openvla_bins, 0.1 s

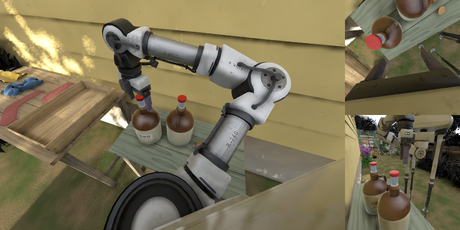R -130 -53 461, 1 66 75, 77 48 -42, 95. Camera 687, 0 -66 -75

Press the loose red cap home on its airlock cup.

128 128 128 128 128 128 255
